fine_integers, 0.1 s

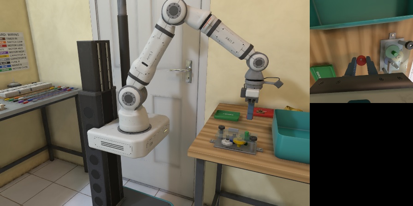R 559 117 911, -1 1 -100, 1 -100 -1, 27. Base. Camera 594 -821 1236, -44 85 -29, 89 45 -2
55853,11743,91142,-31331,-139,181,2685,0,0,0

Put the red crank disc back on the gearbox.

55955,6659,91121,-31383,-133,194,44,-6,0,-5
